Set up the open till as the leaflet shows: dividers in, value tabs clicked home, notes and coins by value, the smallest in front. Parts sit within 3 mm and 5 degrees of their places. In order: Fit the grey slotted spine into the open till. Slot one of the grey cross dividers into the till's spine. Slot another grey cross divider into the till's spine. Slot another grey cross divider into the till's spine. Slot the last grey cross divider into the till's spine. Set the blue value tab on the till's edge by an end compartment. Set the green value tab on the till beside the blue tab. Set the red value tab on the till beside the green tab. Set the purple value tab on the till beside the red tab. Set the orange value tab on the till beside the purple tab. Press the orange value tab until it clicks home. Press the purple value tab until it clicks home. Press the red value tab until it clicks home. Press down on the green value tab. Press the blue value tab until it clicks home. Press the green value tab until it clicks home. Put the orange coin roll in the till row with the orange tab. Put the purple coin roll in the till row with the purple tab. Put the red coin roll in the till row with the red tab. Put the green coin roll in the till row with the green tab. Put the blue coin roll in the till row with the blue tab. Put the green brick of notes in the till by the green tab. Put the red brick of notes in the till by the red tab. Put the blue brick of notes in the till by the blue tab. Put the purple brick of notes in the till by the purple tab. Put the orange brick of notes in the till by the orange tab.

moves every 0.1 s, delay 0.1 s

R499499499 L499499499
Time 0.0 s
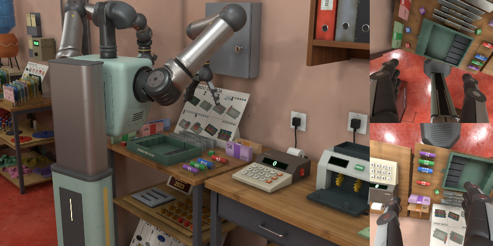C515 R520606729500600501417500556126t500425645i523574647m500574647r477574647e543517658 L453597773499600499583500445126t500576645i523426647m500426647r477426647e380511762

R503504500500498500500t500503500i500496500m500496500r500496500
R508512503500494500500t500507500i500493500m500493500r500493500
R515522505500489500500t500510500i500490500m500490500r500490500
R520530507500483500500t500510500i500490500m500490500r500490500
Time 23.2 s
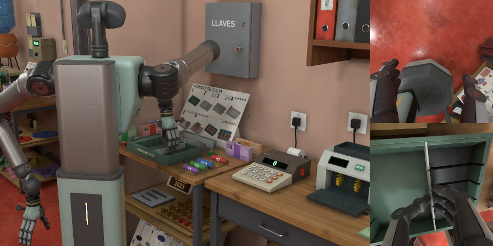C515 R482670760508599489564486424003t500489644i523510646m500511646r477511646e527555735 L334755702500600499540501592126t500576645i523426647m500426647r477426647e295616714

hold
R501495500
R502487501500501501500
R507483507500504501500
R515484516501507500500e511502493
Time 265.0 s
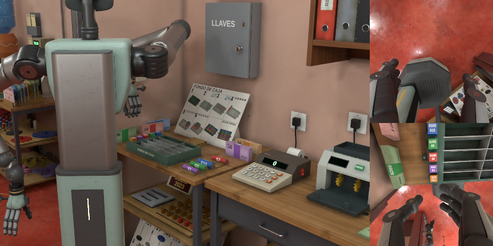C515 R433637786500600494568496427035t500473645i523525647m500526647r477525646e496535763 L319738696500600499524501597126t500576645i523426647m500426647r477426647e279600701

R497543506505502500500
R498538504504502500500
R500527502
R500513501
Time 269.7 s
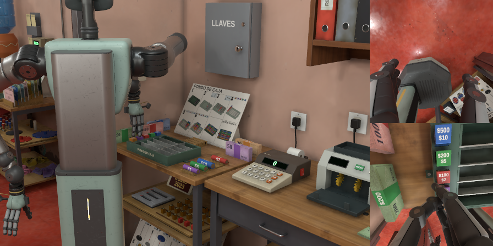C515 R438661796503600499565497424000t500519639i523509655m500531658r477509656e492550767 L319738696500600499524501597126t500576645i523426647m500426647r477426647e279600702

Rt500512490m500467491
Rm500464490
R500505500m500464491
R500495500m500462490
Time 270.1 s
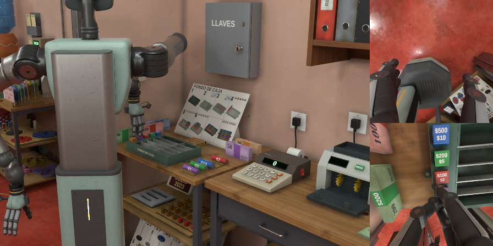C515 R438661795503600498565496424000t500521638i523509655m500529656r477509656e492550767 L319738696500600499524500597126t500576645i523426647m500426647r477426647e279600702

R507490507t500510491m500461490
R520491516t500512489m500483499
R523498517m500489501
R513507508t500512489m500490500
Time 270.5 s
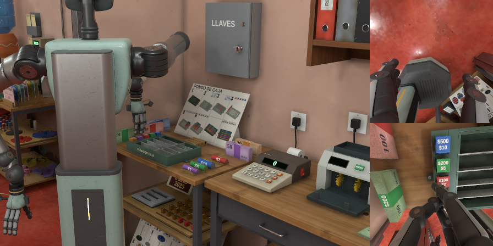C515 R442658799502600500565499424000t500520638i523509655m500527657r477509656e496548766 L319738696500600499524501597126t500576645i523426647m500426647r477426647e279600701

R504511501m500488500
R500510500t500511490m500486500
R500509500t500513489m500482499
R501510499t500511491m500479498
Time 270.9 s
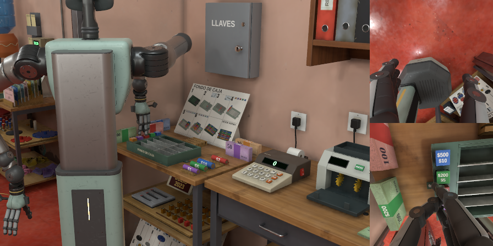C515 R445661802502600500565499424000t500520639i523509655m500535658r477509656e497550766 L319738696500600499524501597126t500576645i523426647m500426647r477426647e279600701

R501511499t500511491m500475496
Rt500510492m500472495
Rt500510491m500470494
Rt500509492m500466493
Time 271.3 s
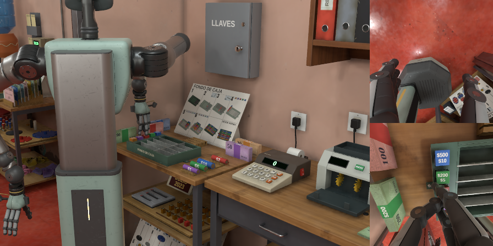C515 R445661801503600499565497424000t500523637i523509655m500535657r477509656e495550767 L319738696500600499524501597126t500576645i523426647m500426647r477426647e279600701

Rt500506494m500462491
Rt500506495i500499500m500461491
Rt500507494m500460490r500502500
Rt500506495m500458489
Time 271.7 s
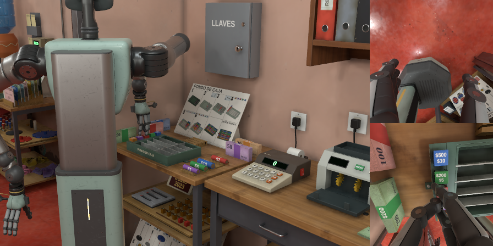C515 R446661801503600498565496424000t500524636i523508655m500533656r477507655e495550767 L319738696500600499524500597126t500576645i523426647m500426647r477426647e279600702

R499504501i500501501m500456488r500503501
R498493502t500507494m500455488
R506489508t500509492i500501500m500462491
R521491516i500501500m500483498e510493496
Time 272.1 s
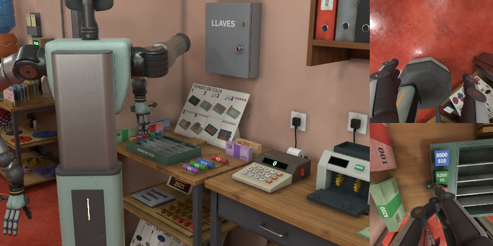C515 R445660802503600499565497424000t500522638i523510656m500528656r477510656e496549766 L319738696500600499524501597126t500576645i523426647m500426647r477426647e279600701

R524499516t500509492i500501500m500489500r500499499e508497497
R513506509i500501500m500490500
R503510502t500510491m500486499
R500510499m500486499
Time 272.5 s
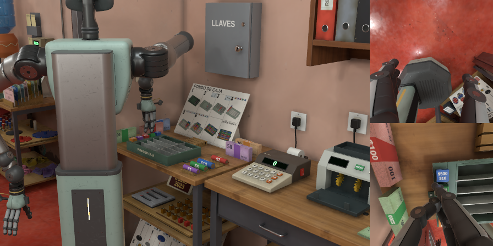C515 R453659808501600500565499424000t500522637i523510656m500531657r477509655e499548765 L319738696500600499524501597126t500576645i523426647m500426647r477426647e279600701

R501513498t500508493m500484499
R501514498t500508493m500480498
R502515498t500509492m500478497
Rt500508494m500476496
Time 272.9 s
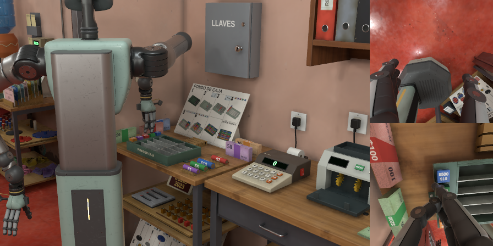C515 R452660808503600499565498424000t500523637i523509655m500532657r477509655e497549766 L319738696500600499524500597126t500576645i523426647m500426647r477426647e279600701

Rm500473495
Rm500470494
Rt500509492m500467493
hold
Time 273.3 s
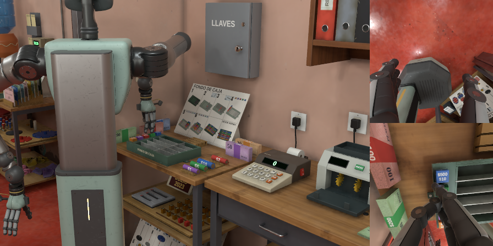C515 R453660808503600498565496424000t500523637i523509655m500530656r477509655e496549766 L319738696500600499524500597126t500576645i523426647m500426647r477426647e279600702

Rt500507494m500467493
Rt500507493m500464493
R501516499t500509491
Rm500465493
R501517499t500508493m500463492
Rt500509493m500464492
Rt500510492m500467493
Rt500509492m500466493
Rt500508493m500469494
Rt500508492m500469495
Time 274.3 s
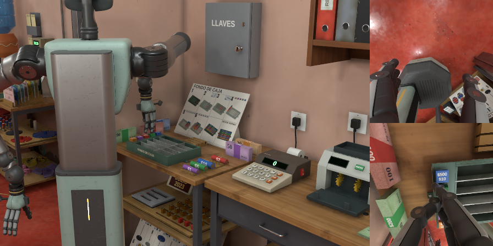C515 R453660808504600498565496424000t500522637i523509655m500530657r477509655e496549766 L319738696500600499524500597126t500576645i523426647m500426647r477426647e279600701

Rm500468494
Rt500510491m500470495
R501510499t500508493m500469494
R501498499m500470494
R508492506t500510492m500469493
R521493517t500511491m500480497
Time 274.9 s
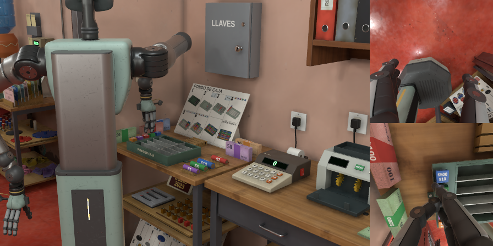C515 R453659808503600498565496424000t500521638i523509655m500528657r477509655e497549766 L319738696500600499524501597126t500576645i523426647m500426647r477426647e279600701

R522499517m500488499
R512506508t500509492
R503510501t500509492m500487499e502513501
R500510499t500509492m500488500e502514501
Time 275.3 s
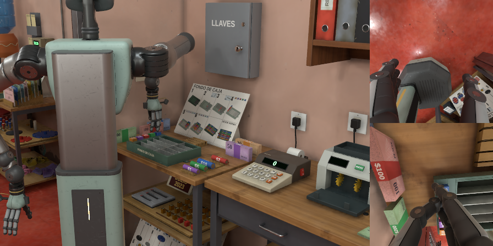C515 R460660814501600500565499424000t500522637i523509655m500531657r477509655e500549765 L319738696500600499524501597126t500576645i523426647m500426647r477426647e279600701

R501509499t500510491m500485499
R501511499m500483498 L501500500
R502511498t500508493m500481498
Rt500508493m500479497
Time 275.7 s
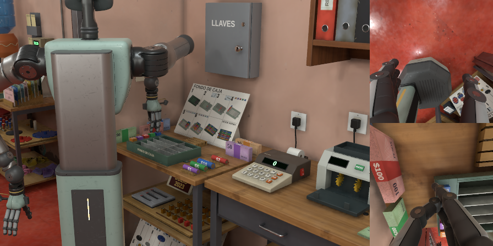C515 R459660814502600500565499424000t500523637i523509655m500532657r477509655e500552765 L319738696500600499524500597126t500576645i523426647m500426647r477426647e279600701

Rt500510492m500475496
Rt500509493m500473495
Rt500510493m500470494
Rt500507494m500470493
Rm500468493
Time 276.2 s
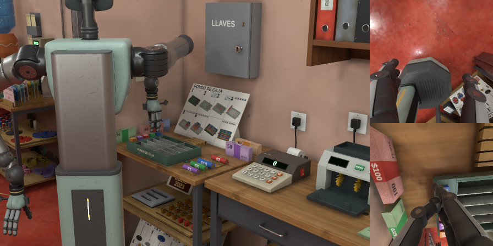C515 R460661814503600499565497424000t500523637i523509655m500531657r477509655e499552765 L319738696500600499524500597126t500576645i523426647m500426647r477426647e279600701

R501504499t500508493m500466493
R500493499t500509492m500464493
R493488493m500470495
R480491481t500509492m500485499
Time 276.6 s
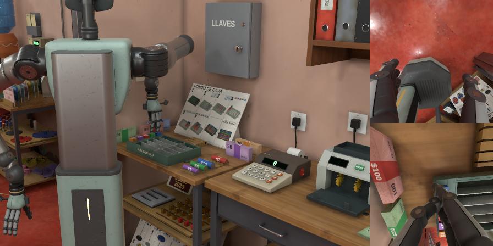C515 R460660814502600499565498424000t500522638i523509655m500529656r477509655e500551765 L319738696500600499524501597126t500576645i523426647m500426647r477426647e279600701

R478500478t500510490m500487499
R489507488m500489500
R497511497t500512489m500487499
R501511500t500508492m500487499
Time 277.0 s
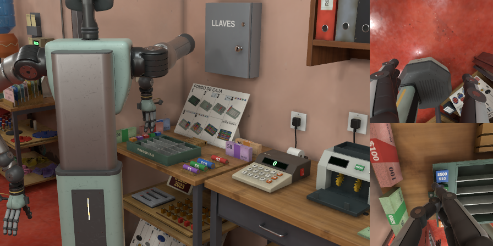C515 R452659808502600501565499424000t500523637i523509655m500532657r477509655e500551765 L319738696500600499524501597126t500576645i523426647m500426647r477426647e279600701

R502513499t500508493m500484498
R502514498t500509492m500481498
R502515498t500511491m500478497
Rt500508494m500474496
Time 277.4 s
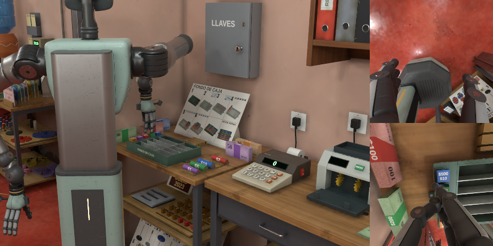C515 R452660808503600499565498424000t500523636i523509655m500533657r477509655e498551766 L319738696500600499524500597126t500576645i523426647m500426647r477426647e279600701

Rt500509493m500473496
Rt500507494m500469494
Rt500508493m500469494
R502514499m500467493
Rt500508494m500465492
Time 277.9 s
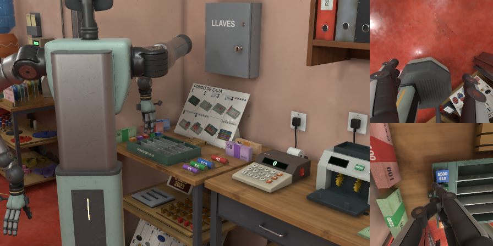C515 R452660808504600498565496424000t500524636i523509655m500531656r477509655e497551766 L319738696500600499524500597126t500576645i523426647m500426647r477426647e279600702

Rt500510492m500463491
R501516500t500507494m500463491
R501517500t500508493m500464492
Rm500465493
Rt500507493m500466494
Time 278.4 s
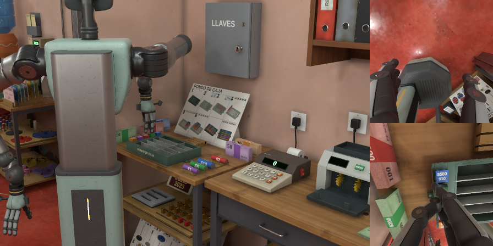C515 R452660808504600498565496424000t500524637i523509655m500531656r477509655e497552766 L319738696500600500524500597126t500576645i523426647m500426647r477426647e279600702

Rm500467494
Rt500508492m500468495
Rt500507493
Rm500469495
Rt500509493m500468494
Rt500509493m500467493
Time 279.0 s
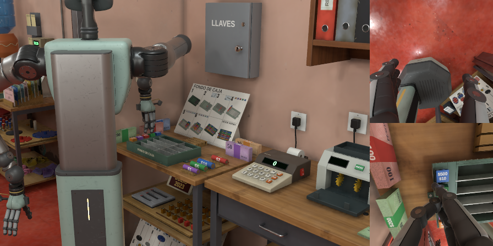C515 R452660808504600498565496424000t500523637i523509655m500532657r477509655e497552766 L319738696500600499524500597126t500576645i523426647m500426647r477426647e279600702

R502512499t500508494m500468494
R502502499m500466493
R501495500t500509492m500470494
R501488499t500508493m500478497
R501486498m500487499
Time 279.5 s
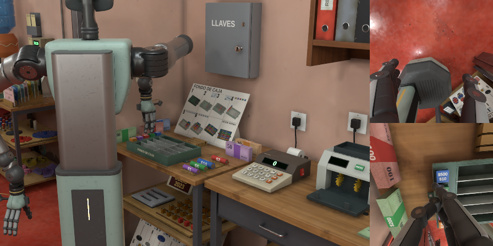C515 R452660808503600499565497424000t500523638i523509655m500529656r477509655e499551765 L319738696500600499524501597126t500576645i523426647m500426647r477426647e279600701

Rt500510491m500486499
R500498499m500486499
Rt500507493m500488499
Rt500509492m500486499
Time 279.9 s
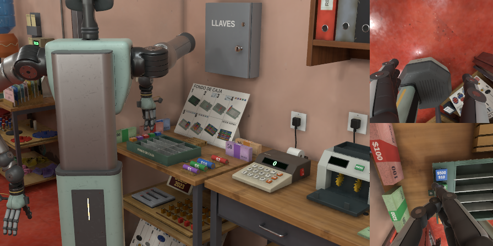C515 R452656808501600500565499424000t500523637i523509655m500531657r477509655e501549765 L319738696500600499524501597126t500576645i523426647m500426647r477426647e279600701

Rm500487499
R501500498t500511490m500485498
R501504500501500501500t500508493m500486498
R501509502501500502500m500485498
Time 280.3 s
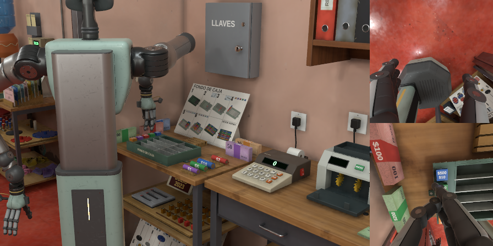C515 R452656808501600501565500424000t500524636i523509655m500532657r477509655e501549765 L319738696500600499524501597126t500576645i523426647m500426647r477426647e279600701

R502510501500500502500t500508494m500484498
R501509500t500507494m500487498
R501509499t500508493
R501509499t500508494m500487499
